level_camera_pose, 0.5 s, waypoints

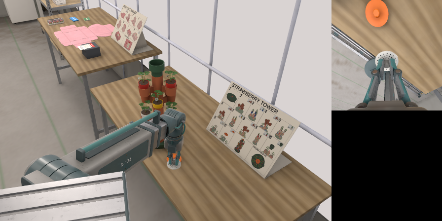R 21 904 865, 0 100 0, 97 0 -24, 13. Base. Camera 1729, -1 59 81, 100 2 0
R505726466500600500597500476013 B500500500

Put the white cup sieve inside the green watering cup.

R505677469500600500597500476009
